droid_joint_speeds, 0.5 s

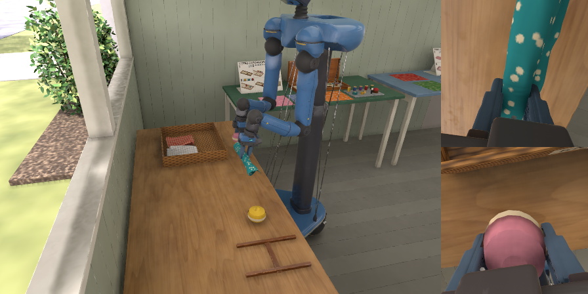R joints -39 -2 115 -4 -107 38, 360 -5 90, 11 1 -99, 0 -100 -1, 63. L joints 10 -8 127 2 -107 -99, 405 266 126, 22 0 -98, -98 0 -22, 28. Torso joints 723. Base. Camera 820 1585 929, -19 -86 -48, -98 22 -2

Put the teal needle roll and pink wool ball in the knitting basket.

[0.31, -0.21, 0.26, 0.01, 0.01, -0.32, 0.35, -0.46, 0.13, -0.10, -0.10, 0.00, 0.42, 0.73, 0.000, 0.000, 0.000, 0.000]
